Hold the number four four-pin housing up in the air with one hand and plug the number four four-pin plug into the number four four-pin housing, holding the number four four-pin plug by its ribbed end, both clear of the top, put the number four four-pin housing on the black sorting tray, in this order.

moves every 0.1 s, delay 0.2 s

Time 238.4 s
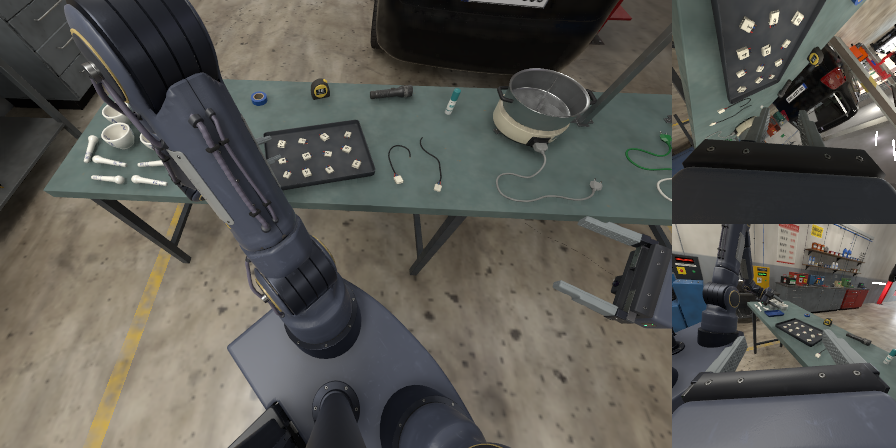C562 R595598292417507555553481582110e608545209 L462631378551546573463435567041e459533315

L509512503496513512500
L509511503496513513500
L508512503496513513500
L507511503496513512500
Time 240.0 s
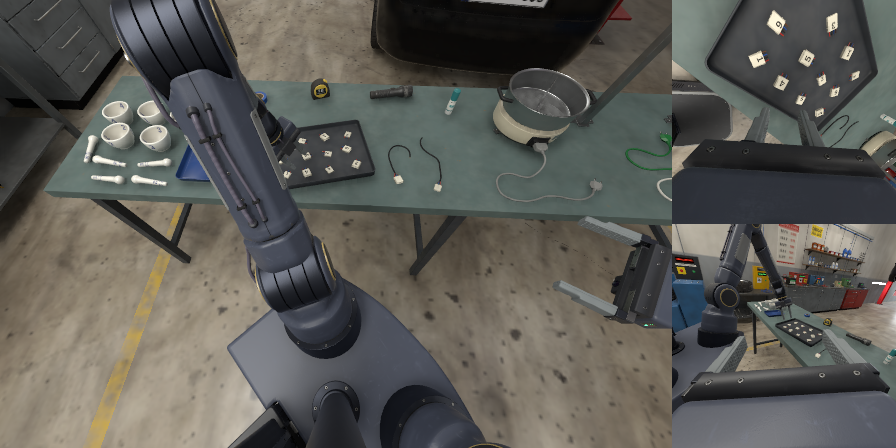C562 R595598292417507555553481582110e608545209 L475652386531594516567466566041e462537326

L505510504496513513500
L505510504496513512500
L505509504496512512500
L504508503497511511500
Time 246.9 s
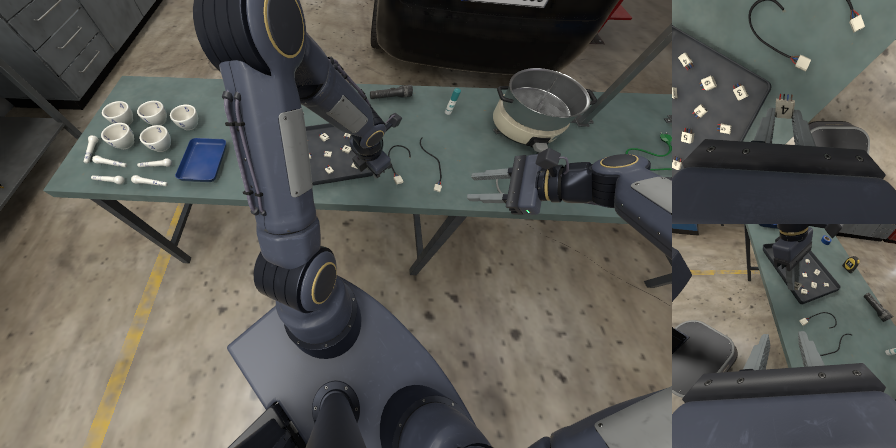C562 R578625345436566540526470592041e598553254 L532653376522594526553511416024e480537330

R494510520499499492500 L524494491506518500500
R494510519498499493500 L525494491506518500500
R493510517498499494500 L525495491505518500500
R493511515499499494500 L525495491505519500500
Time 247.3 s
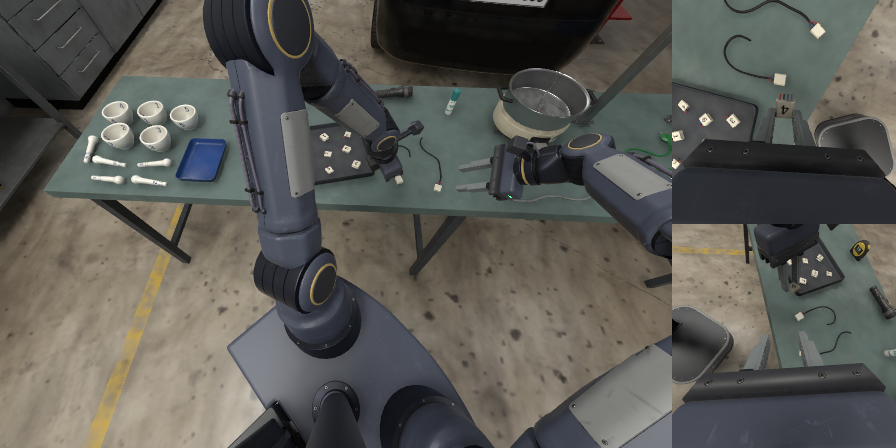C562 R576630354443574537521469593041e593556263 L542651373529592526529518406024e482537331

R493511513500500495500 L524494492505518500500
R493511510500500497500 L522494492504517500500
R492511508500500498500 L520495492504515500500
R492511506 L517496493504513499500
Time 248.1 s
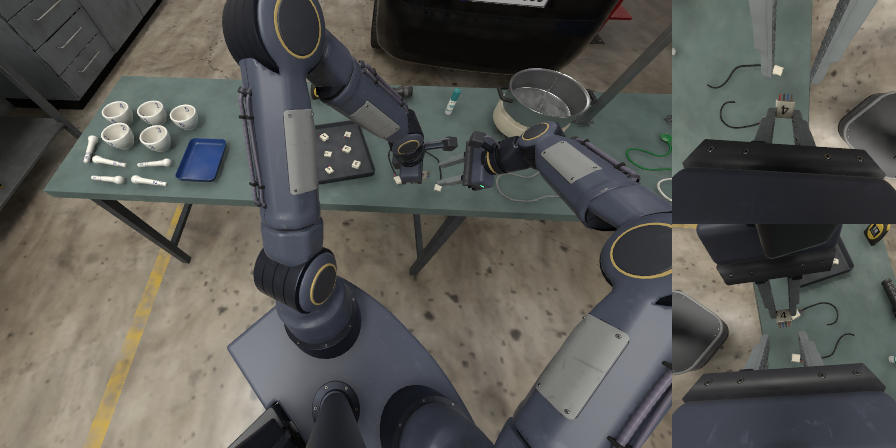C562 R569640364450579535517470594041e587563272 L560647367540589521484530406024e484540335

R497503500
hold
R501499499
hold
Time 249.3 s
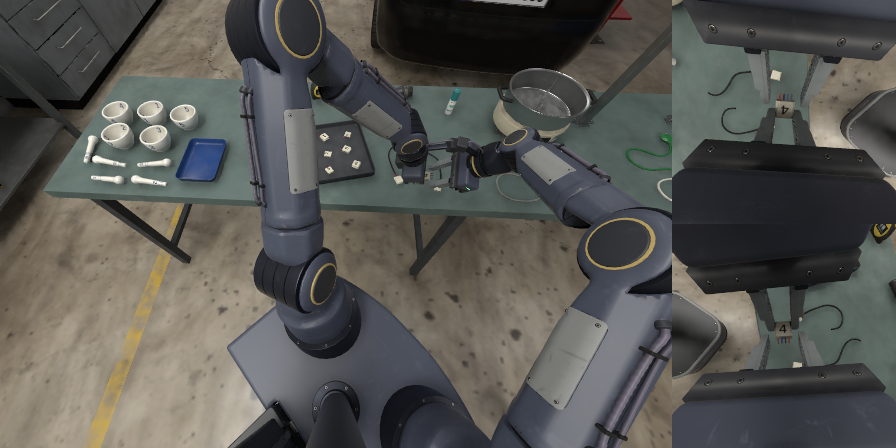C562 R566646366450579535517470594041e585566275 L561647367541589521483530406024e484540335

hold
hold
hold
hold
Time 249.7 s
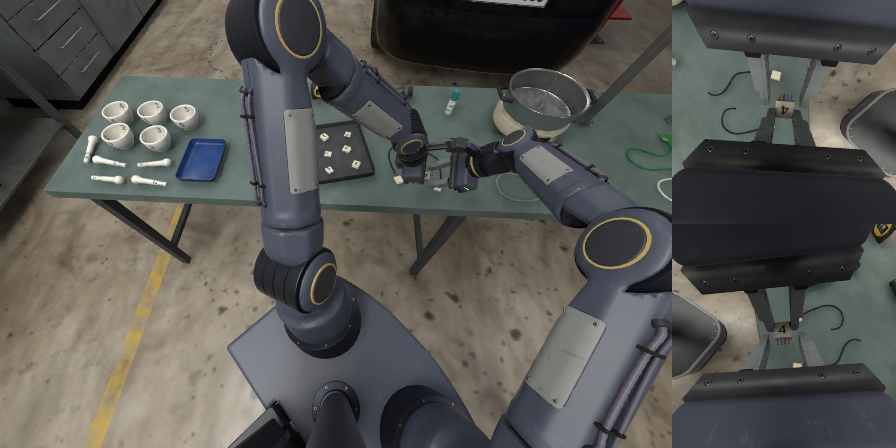C562 R566646367450579535517470594041e585566276 L561647367541589521483530406024e484540335

hold
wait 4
R500498498
R500498497
hold
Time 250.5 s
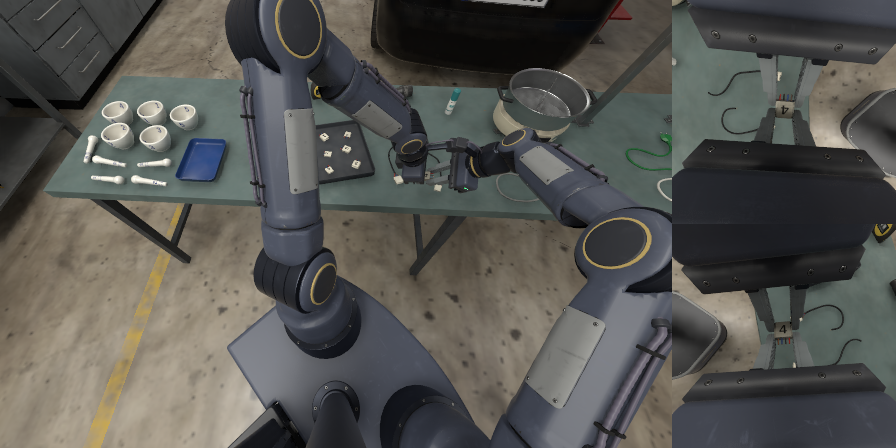C562 R566646366450579535517470594024e585566275 L561647367541589521483530406024e484540335

hold
hold
L500499499500500501513
hold
hold
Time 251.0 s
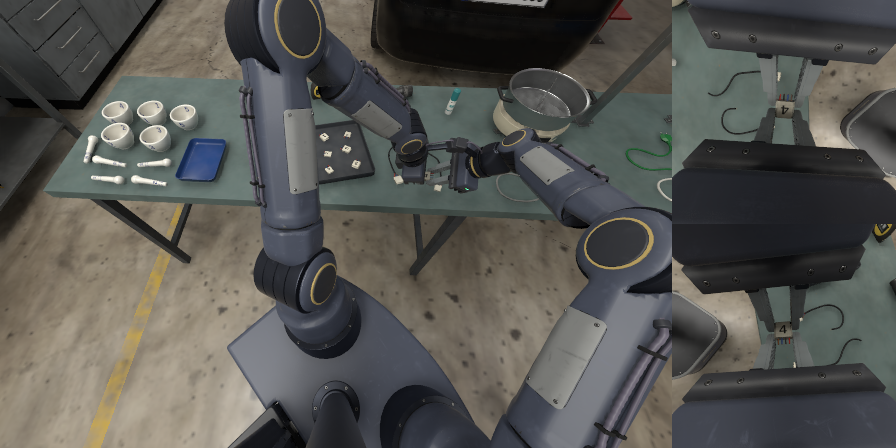C562 R566646366450579535518470594024e585566275 L561647367541589521482530406024e484540335

hold
hold
hold
L496491497
L489477494
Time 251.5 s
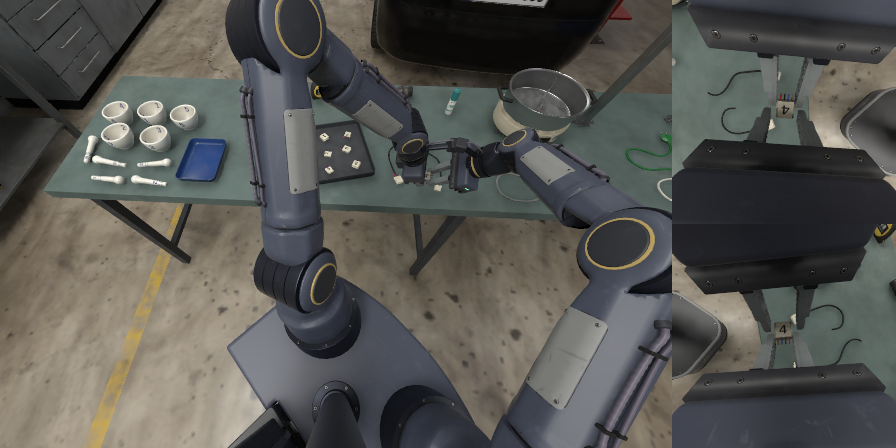C562 R566646366450579535517470594024e585566275 L561647367540589521482530406037e484540335

L482473499500496499500
L477481511499489497500
R500500499 L477494523497484496500
R500501499499501502500 L478503529497482496500
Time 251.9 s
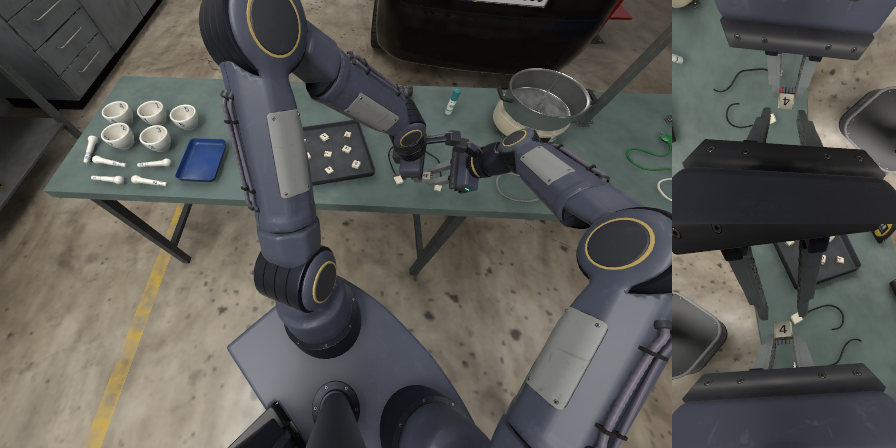C562 R566646366450579535517470594024e585566275 L555639367540589522487530405037e476536329

R500501499498502504500 L479507531497482497500
R500501499497503505500 L479508531498482496500
R499502498497503505500 L480508530498482496500e499507509
R499502498497503505500 L478508530497481496500e499507510
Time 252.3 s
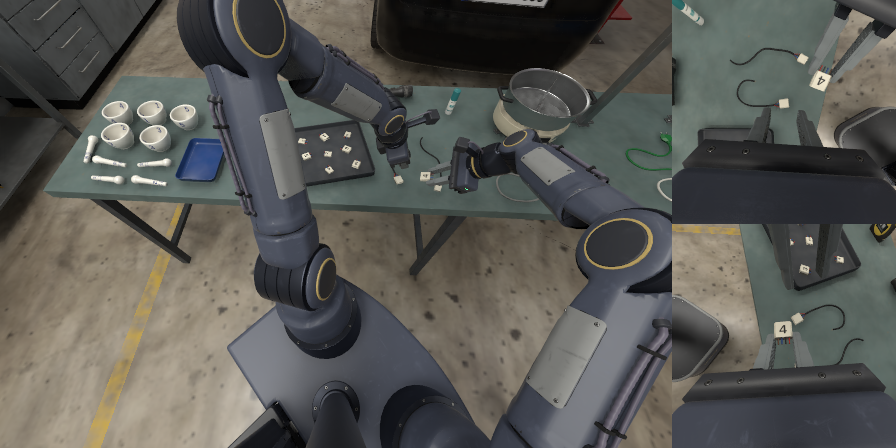C562 R566646366448578534520473594024e586568276 L546641380539588529514525404037e474537330

R500501499497503505500 L478508531497481496500e501507511
R500501499497504506500 L479508530498481496500e503507511
R500503498497504506500 L480508530498481496500
R500502498497503505500 L479508530498482497500
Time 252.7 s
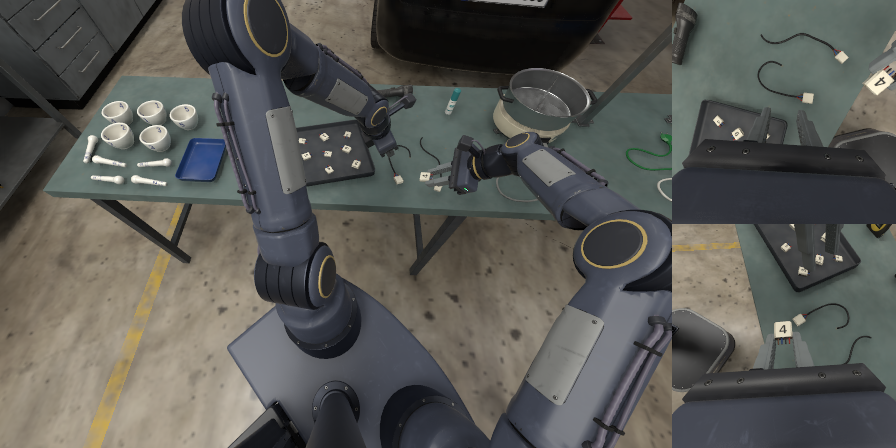C562 R566647366443576533527479594024e588570276 L537645394535587535541519411037e474540334

R499501498497502505500 L478509530497482497500
R499501499497503505500 L478509530497481496500
R500501499497503505500 L479509530498481496500
R500501498498502504500 L479510530498482496500
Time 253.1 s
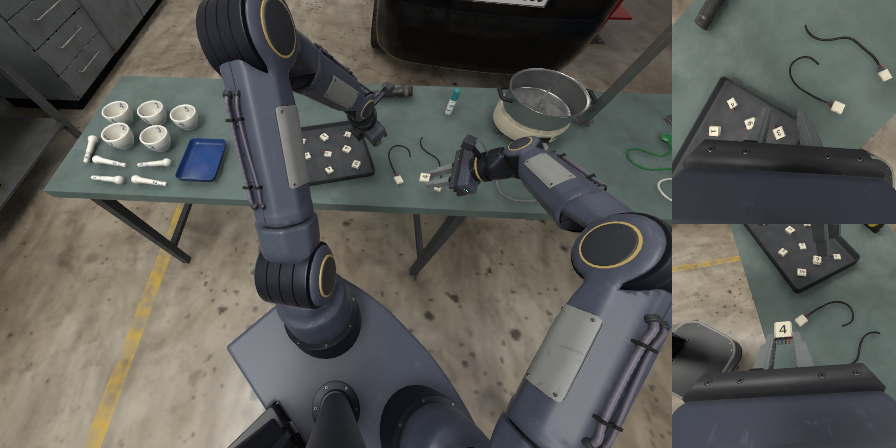C562 R565649366438572532533487593024e589573277 L527650409528587541568512428037e476544340

R500501498498502504500 L480511529498483496500
R499501498498502504500 L479512528498483496500
R500500499498502503500 L482511525498484497500
R500500499498502503500 L483510522498485497500
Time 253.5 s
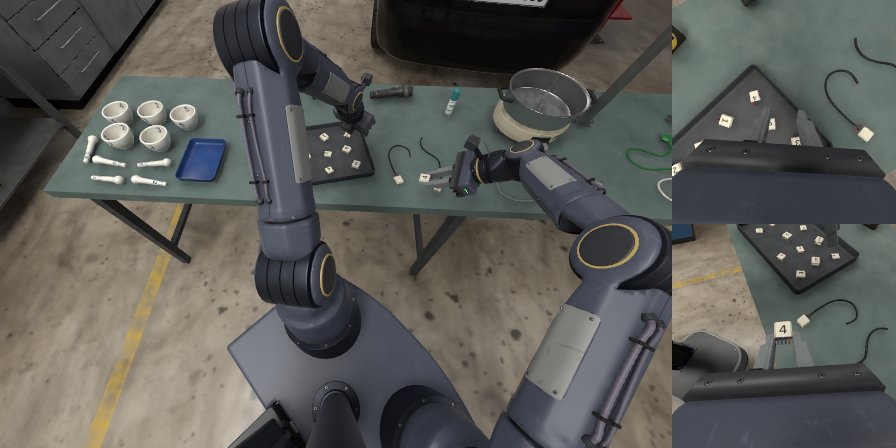C562 R565650366435570532537492593024e591575277 L519654421523587544583506445037e477550346

R500501498 L487508518499488498500
R500501498499501502500 L489507514499491498500
R500500498499501502500 L493504509499494499500
hold
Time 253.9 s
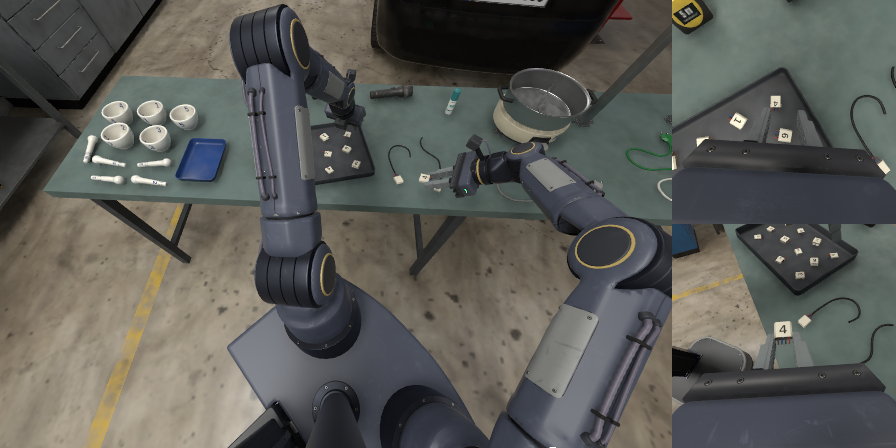C562 R565650366434568531539495592024e591576277 L513659430517587546593501463037e479555350

L500499500
hold
R500499499
L500503499
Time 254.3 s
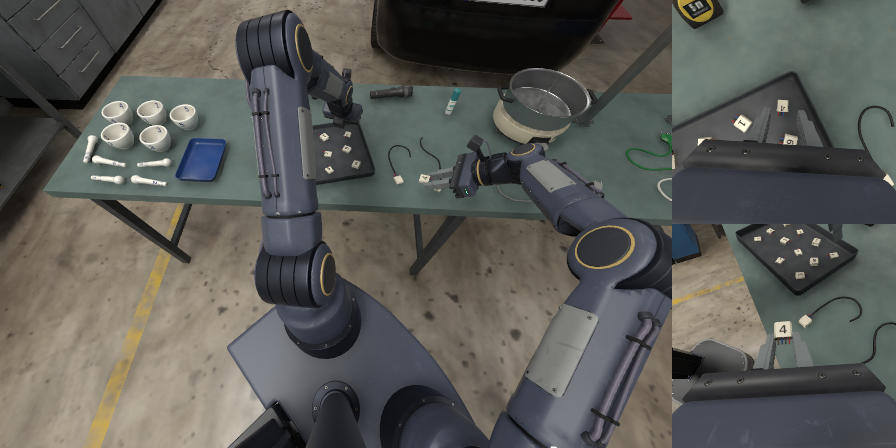C562 R565650366433567531540497592024e592577278 L511660432516588545594500466037e479556351

L501512501501499500500
L501518503
L501518503500499500500
L500516503
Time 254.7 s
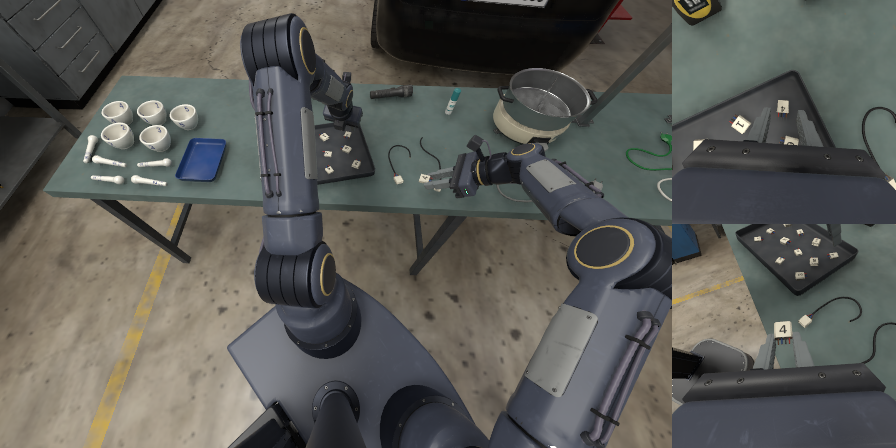C562 R565650366433567531540497592024e591577278 L512665433516587546594500467037e481558353

L501514502500499500500
L501512502
L501510501
L500507501
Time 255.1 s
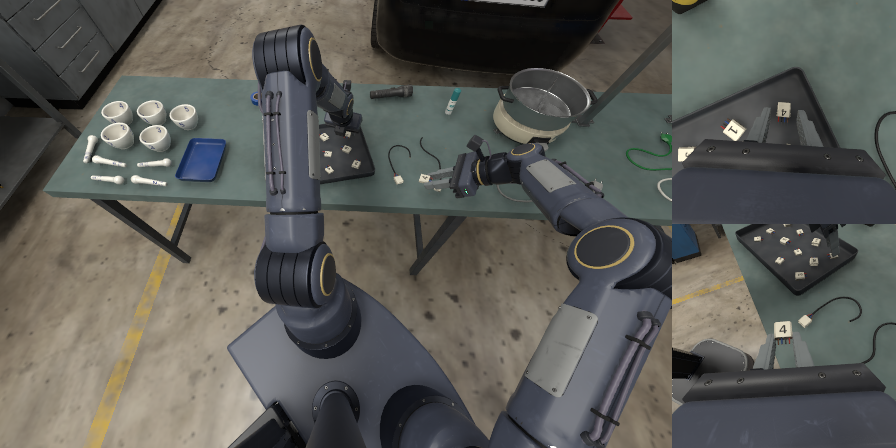C562 R565650366433567531540497592024e591577278 L512672435515588546595500468037e483563357

L500506500
L500503500
hold
L500500499
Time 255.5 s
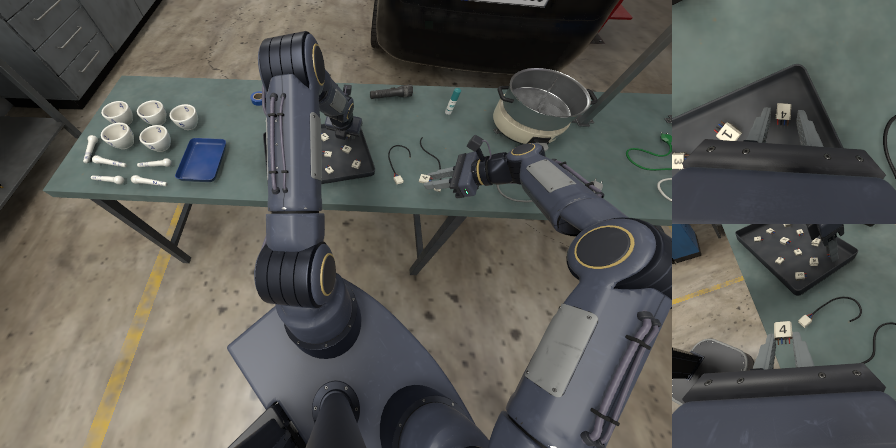C562 R565650366433567531540497592024e591577278 L512674436515588546595500468037e483565358

hold
hold
L500499499
L500499499500500500463
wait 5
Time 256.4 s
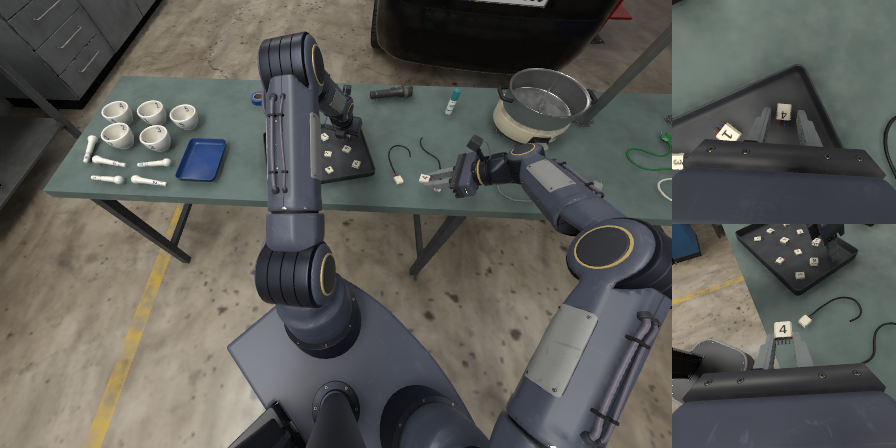C562 R565650366433567531540497592024e591577278 L512674436515588546595500468022e483565358

L500497498
L499487495
L499476492
L501469486501505499500
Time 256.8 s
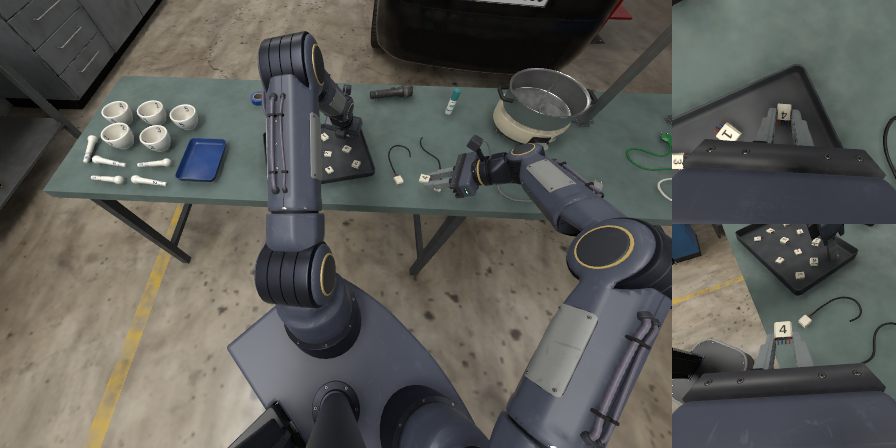C562 R565650366433567531540497592024e591577277 L512673435515588546595500468022e483564357

L505469481501510499500
L510477478501515499500
L514488477501518499500
L515494477501519499500
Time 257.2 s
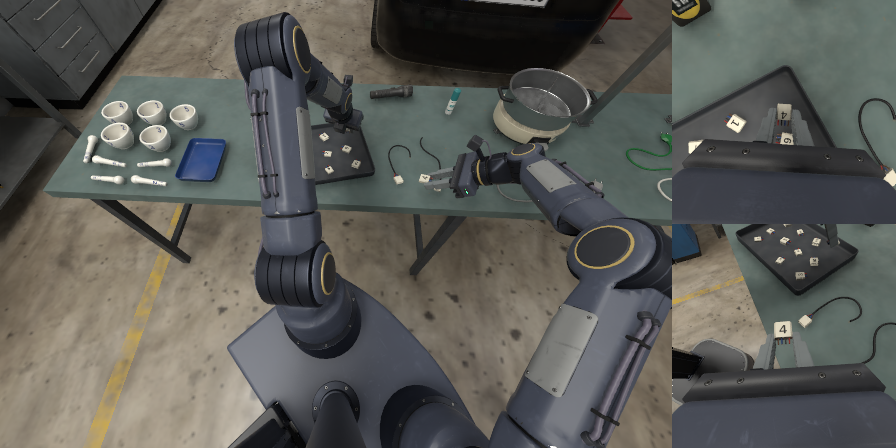C562 R565650366433567531540497592024e592577278 L514661428522587545590500456022e476555351

L515494477501520499500
L514493477501519498500
L514493476501519498500
L514494476501520498500
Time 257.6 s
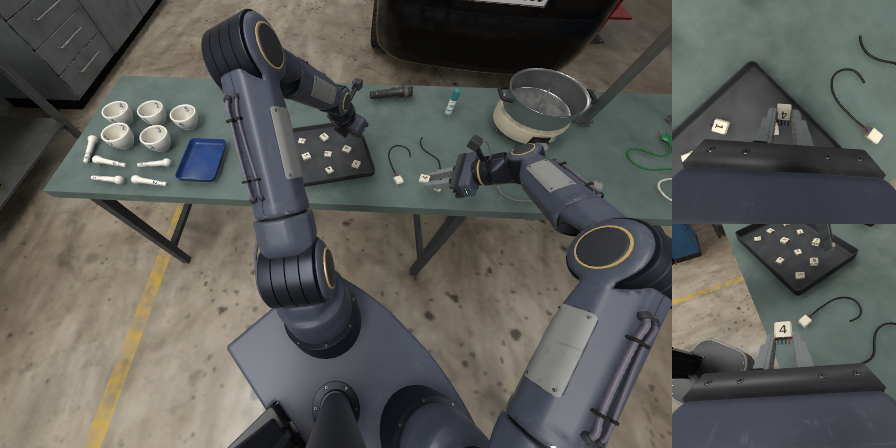C562 R565650366433567531540497592024e592577278 L520659419535586538574499433022e466555349

L515494475500520499500
L514494476501519499500
L514494475501519498500
L514494475501519498500
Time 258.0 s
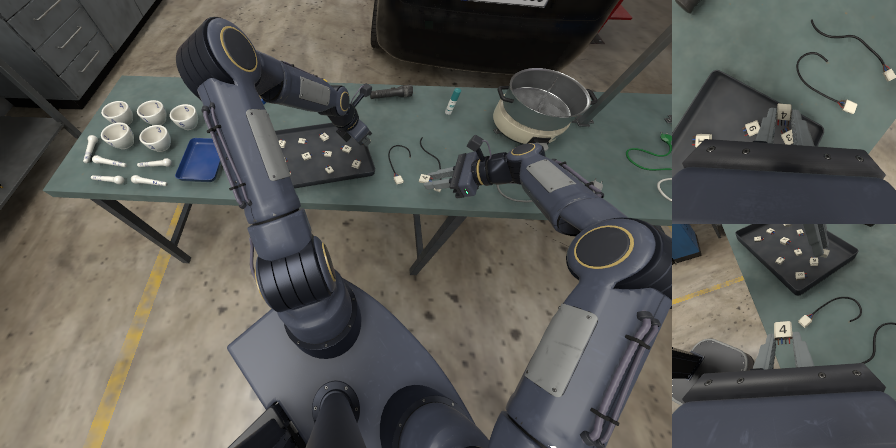C562 R565650366433567531540497592024e592577278 L526656409546585527551499414022e457558347

L514494475501519499500
L514493475501520499500
L513493476501519498500
L512494475501519498500
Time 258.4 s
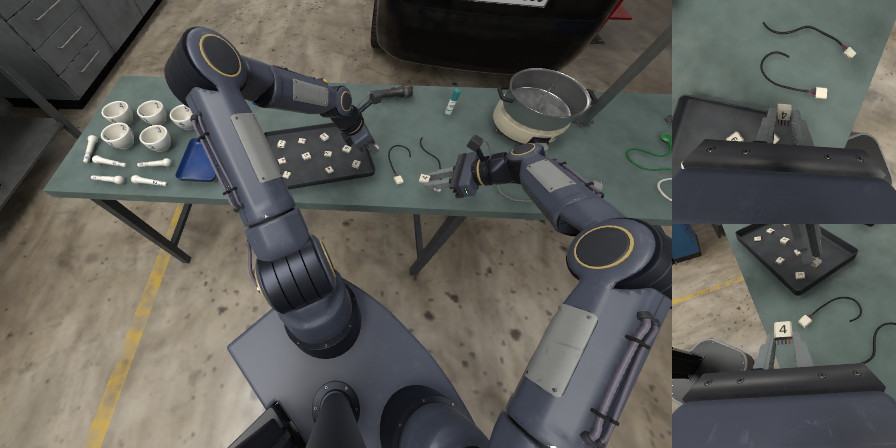C562 R566650366433567531540497592024e592577278 L533654397554583512521500402022e452561347

L512494475501519499500e492513505
L513494475501520499500e495513506
L513494474500520499500
L512494475500519499500
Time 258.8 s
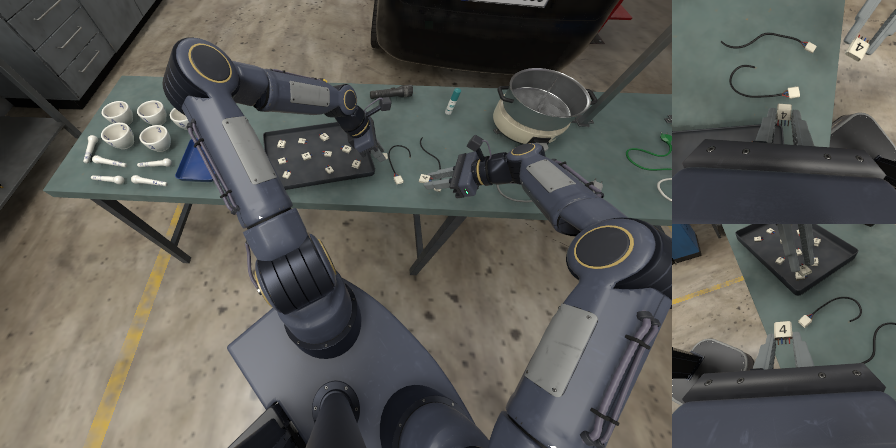C562 R566650366433567531540497592024e592577278 L538652388557582499496501400022e448565349

L512493476501518498500
L514494476501518498500
L517495476501515499500
L521498480501510500500
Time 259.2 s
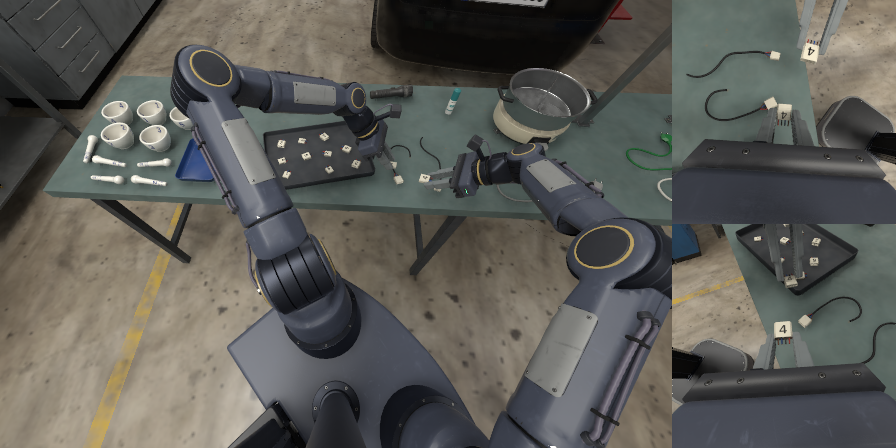C562 R566650366433567531540497592024e592577278 L544649377556581482466503406022e449568351

L524500483500505500500
L522500488
L516500492
L508499495
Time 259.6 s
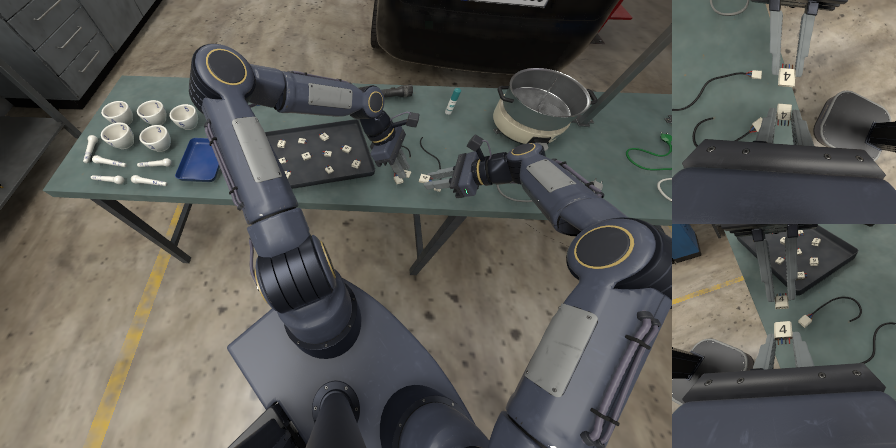C562 R565650366433567531540497592024e591577278 L553649371555581478460503409022e455569354

L503499497
L500499499
hold
L500499499
L502498498
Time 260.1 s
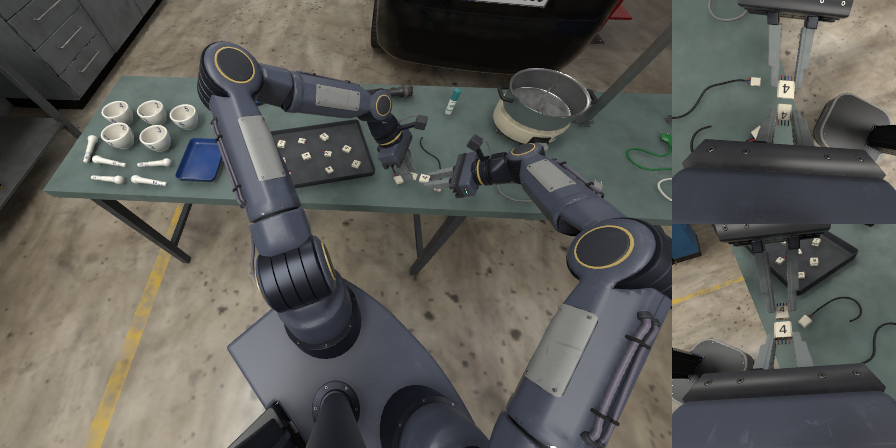C562 R565650366433567531540497592024e591577278 L555649370555581478460503408022e457569355

L504498497
L504498496501500499500
L504498496
L503498497
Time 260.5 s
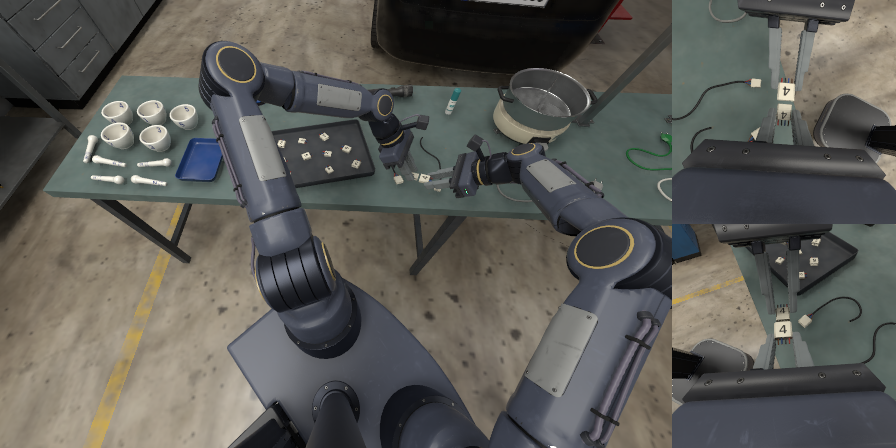C562 R565650366433567531540497592024e591577278 L556649370555581479460503408022e457569355

R499499499 L503499498500499500500
L502499498499497500500
R497498498 L502498497499496500500
R497498498 L503498497500502500500
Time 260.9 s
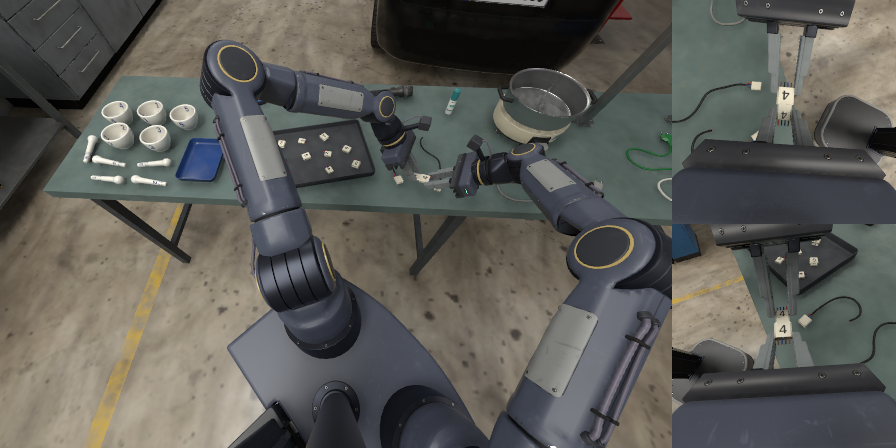C562 R566650366433567531540497592024e591577278 L557649369556580480463503407022e458568355

L503498498501508499500
R496499499 L503499498501504499500
L502499497500498499500
hold
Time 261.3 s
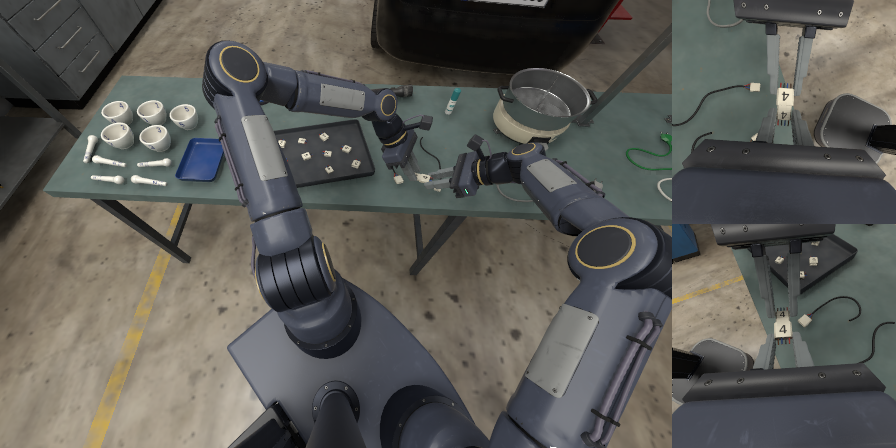C562 R566650366433568532540497592024e591576277 L557649369555581478458504409022e458569356

R496499499
hold
hold
R496499499 L503499496499496499500
R495499499 L503498495499494499500
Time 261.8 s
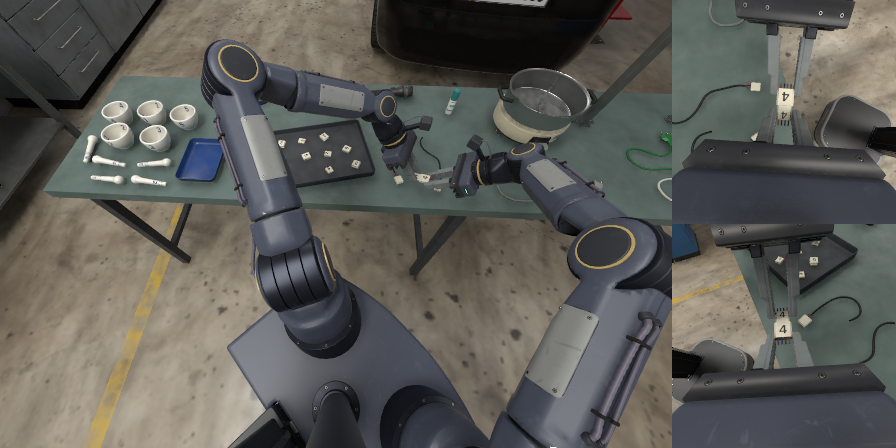C562 R565650366433568531540497592024e591576278 L557649369555581479460504409022e458568355

L504498497500502499500
L505498500501510499500
R495499500500499502500 L505499498500503499500
L503499494499492499500
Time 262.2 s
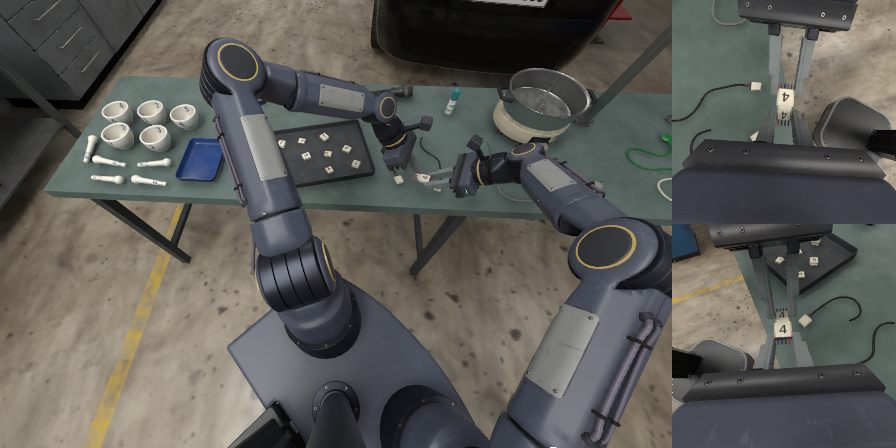C562 R566650366434568532540496591024e591576278 L558649369555581478458504409022e459569356

L504498495500498499500e500503502
L505498499501509499500
L505499498500502499500
L503499494499492499500
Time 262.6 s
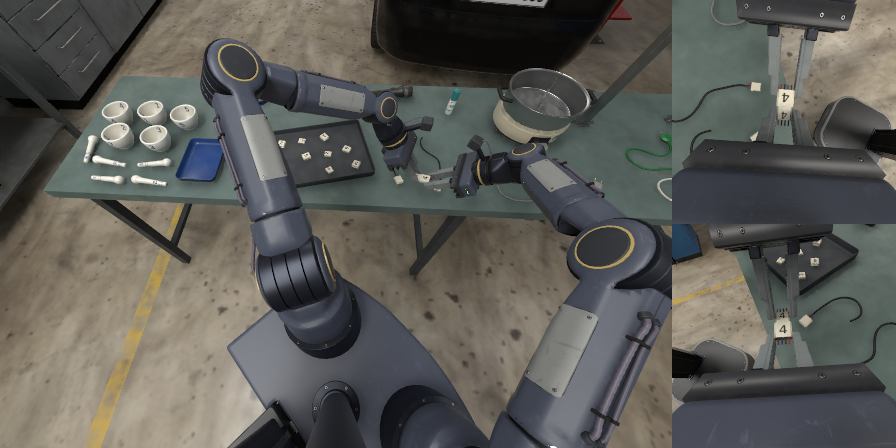C562 R566650366433567532540497592024e592577278 L558649369554581477457504410022e459570356

L504497495500498498500
L506498499501509498500
R494500501 L506499499500506499500
L504499496499498499500
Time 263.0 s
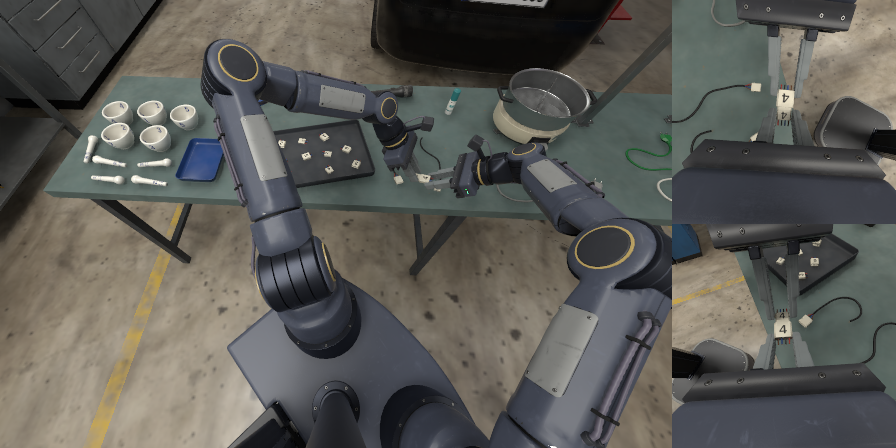C562 R566650366433567532540497592024e592577278 L558649369555581478458504409022e459570356

L503498495499496498500
hold
hold
L504498497500500499500
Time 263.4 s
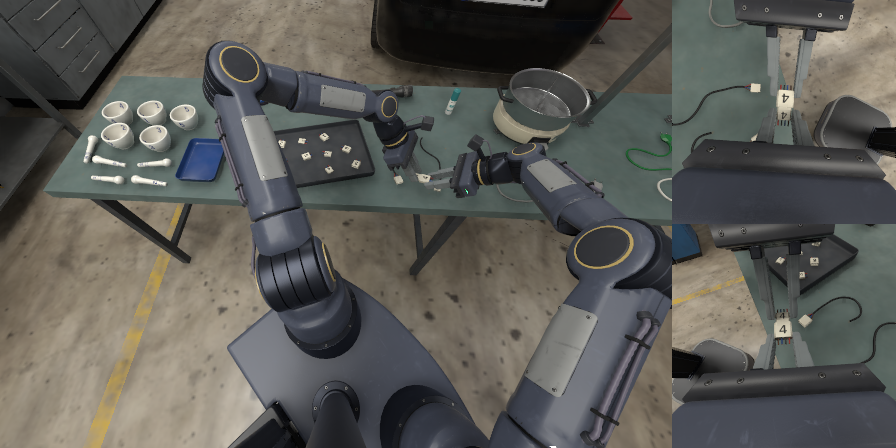C562 R566650366433567531540497592024e592577278 L558649369555581479460503408022e458569356

R494499499 L504498496
hold
hold
R497499499 L502499498500500499500
R499499499500500500500 L500499499500500500510
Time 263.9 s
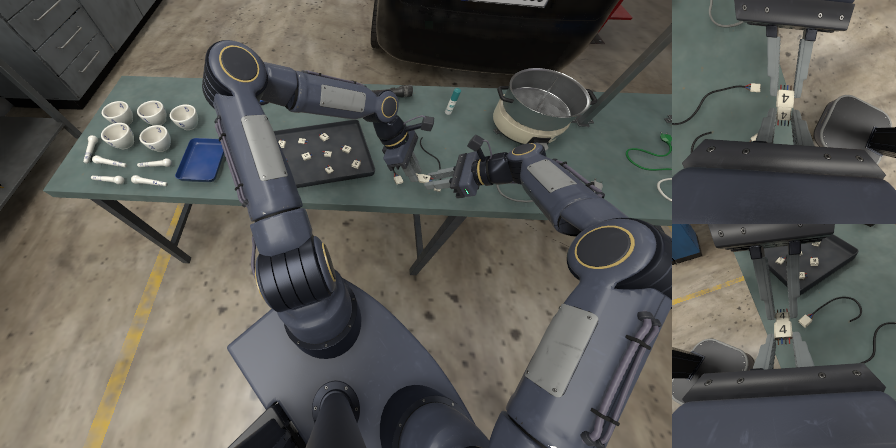C562 R566650366433567531540497592024e592577278 L558649369555581479460503408022e459569356

L500499500500500500508
R500499499
L500499499
hold
hold
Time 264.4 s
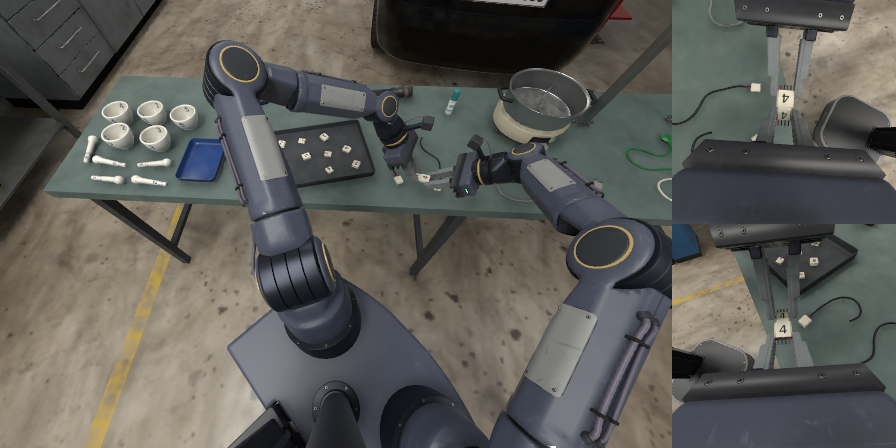C562 R566650366433567531540497592024e591577278 L558649369555581479460503408030e459569356

L499500499
L497501500
L496501500
L497500500
hold
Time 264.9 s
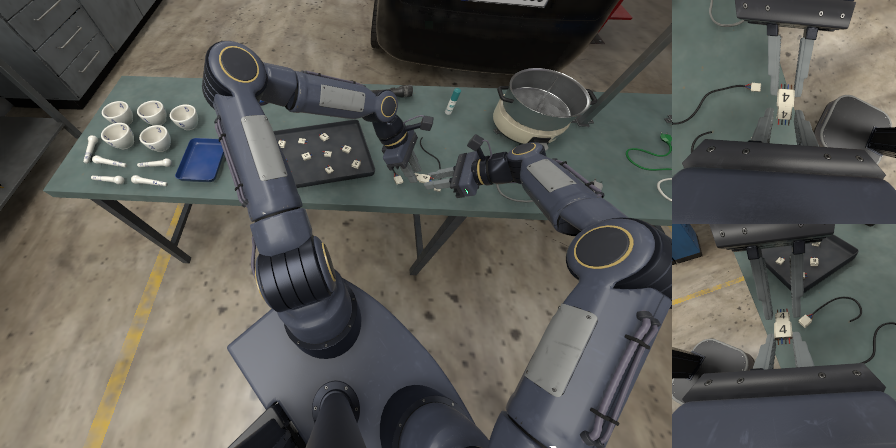C562 R566650366433567531540497592024e591577278 L557649369555581479460503408030e458569356

hold
L500499498500500500470
hold
hold
hold
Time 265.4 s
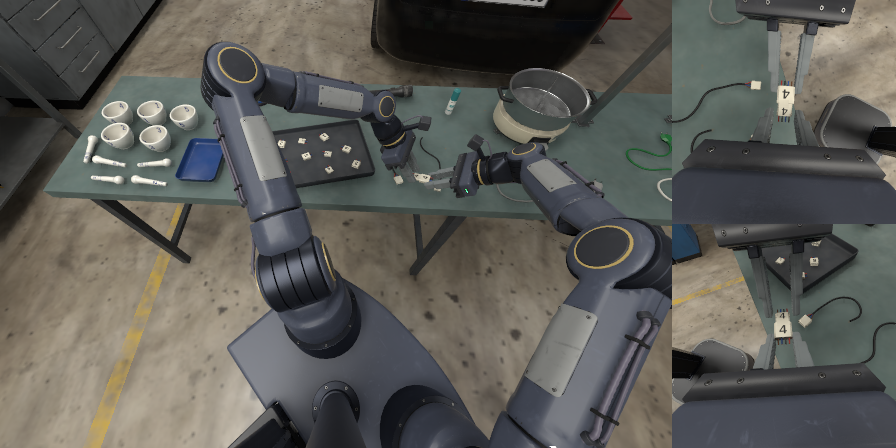C562 R566650366433567531540497592024e591577278 L557649369555581479460503408026e458569356

hold
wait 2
R497499499 L502498498
R495498499500499501500 L503498497500500499500
R494498499 L503497495499497499500
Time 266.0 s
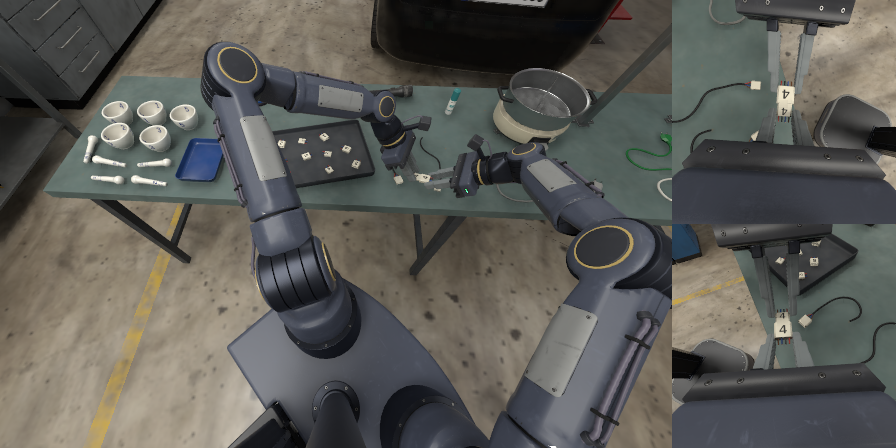C562 R566650366433567531540497592024e591577278 L557649369555581479460503408022e458569356

R493499499 L503497494499495499500
L505498497500502498500
L507498500501510498500
L506498498500503498500
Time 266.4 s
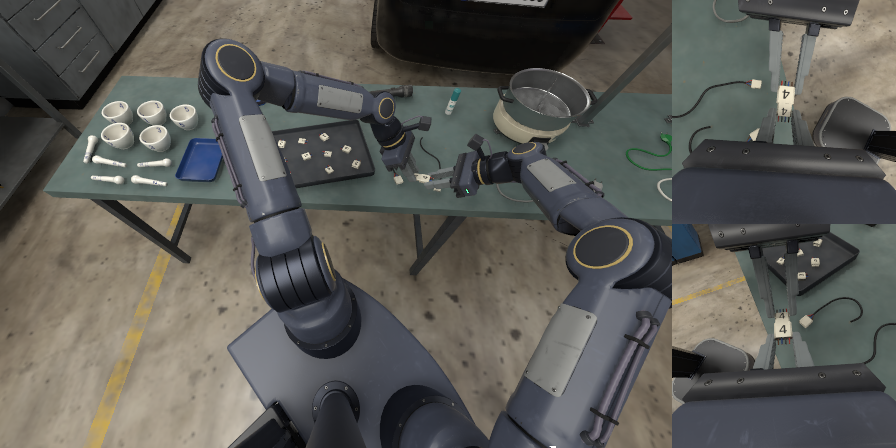C562 R566650366433567531539497592024e591577278 L557649369555581480462503408022e458569355

R493499499 L504498493499492499500
L504497495500498499500
L506497499501508498500
L506499498500502498500
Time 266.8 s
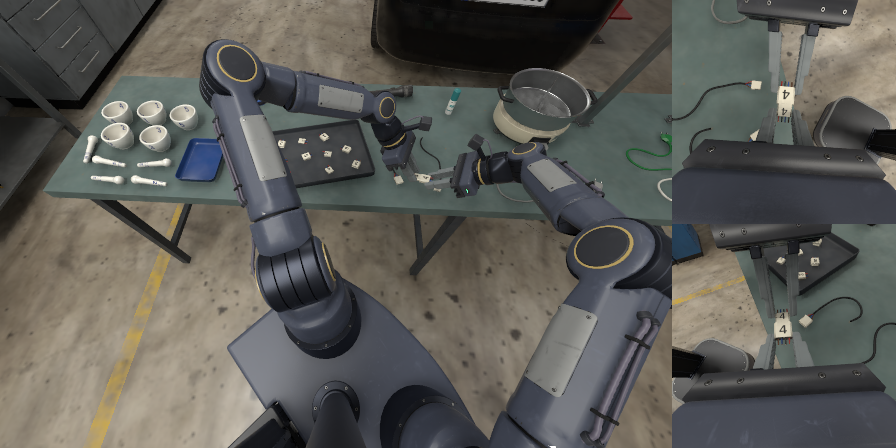C562 R566650366433567531540497592024e591577278 L557649369555581479459503409022e458568355

L504499494499492498500
L505497495500498498500
L506497499500508499500
L506498497499502499500
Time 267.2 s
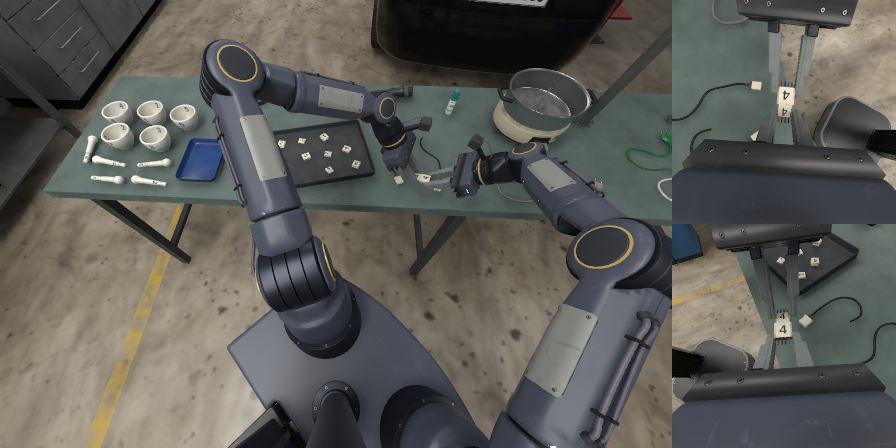C562 R566650366433567531539497592024e592577278 L557649369555581479460504409022e458568355

L504499494499492498500
L504498495500498498500
L506497499501509498500
L506498498500502499500
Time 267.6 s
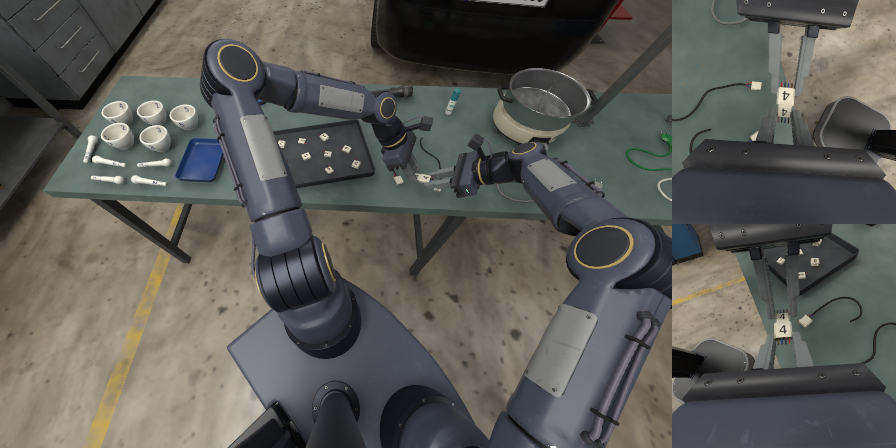C562 R566650366433567531539497592024e591577278 L558649369555581479460503409022e458568355

L504498494499492499500
L504498495500498498500e499504501
L506498499501508498500e502516509
L505499498500502499500
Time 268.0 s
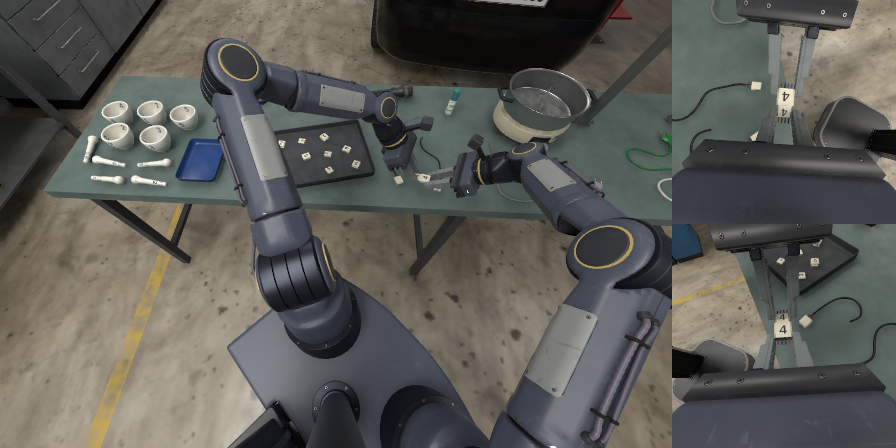C562 R566649366433567531539497592024e591577278 L558649369555581479459504409022e458568356

L504498494499492499500
R494499498 L504498495500498498500
L506498499500508498500
L505498498499502499500
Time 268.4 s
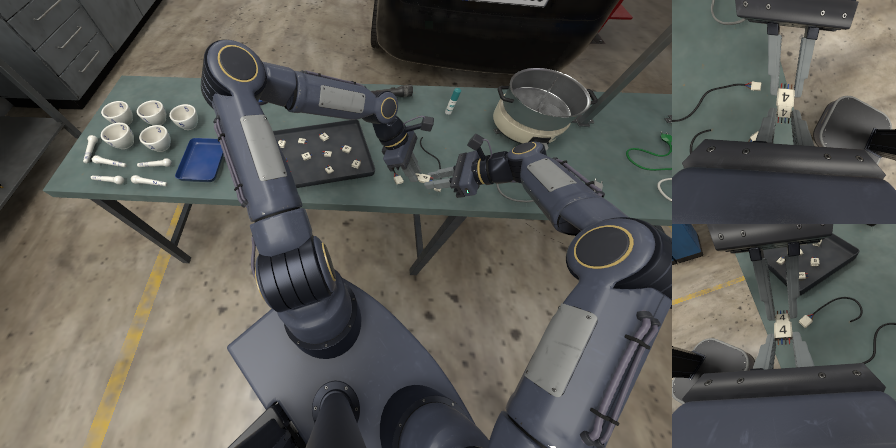C562 R566650366433567531539497592024e591577278 L558649369555581480462504408022e458569356

L503498495499492499500
L503498496500498498500
L505498499501508498500
L505498498500502499500
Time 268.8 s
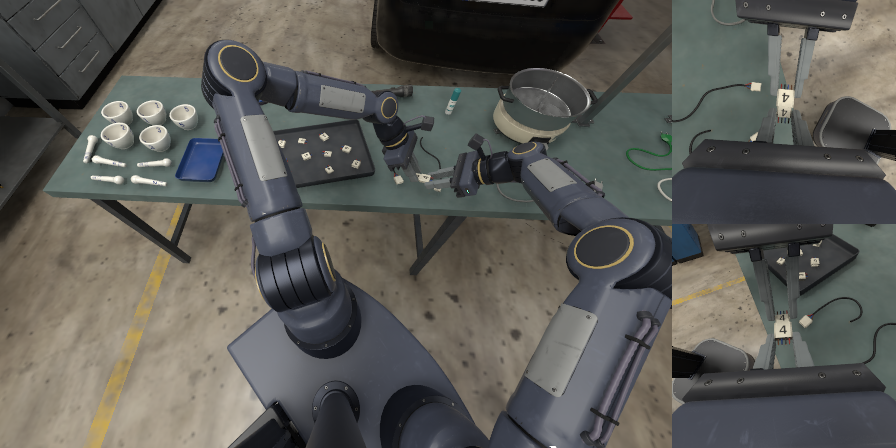C562 R565650366432567531539497592024e591577278 L558649369555581479461503408022e458569356

L503498494499492499500
L504498496500498499500
L506498500501509498500
L505498498500502498500
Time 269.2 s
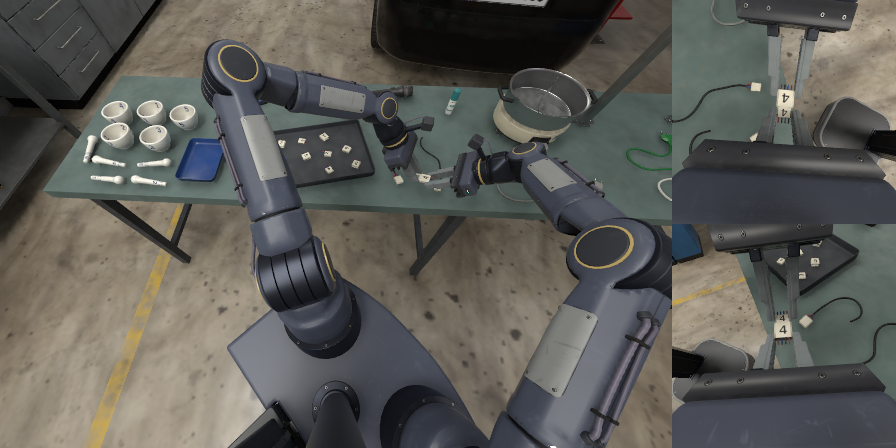C562 R566650366432567531539497592024e592577278 L558649369555581480462503408022e459569356

L503498494499491499500
L503497495500498499500
L506498500501509499500
L505499499500502499500
